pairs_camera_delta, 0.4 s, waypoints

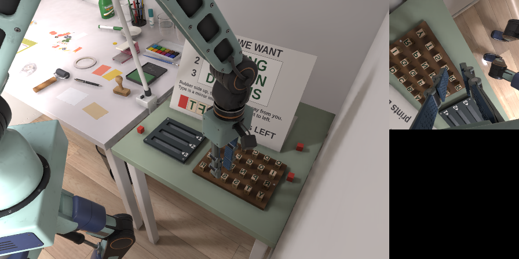R 70 92 699, 0 71 70, -77 45 -46, 28. Base. Camera 673, -1 -70 -71

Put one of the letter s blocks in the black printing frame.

position x=+14 y=+0 z=+39 rotation rx=+0.3 ry=-10.9 rz=-11.6 | base forward=+0 left=+0 turn_left=+0.0
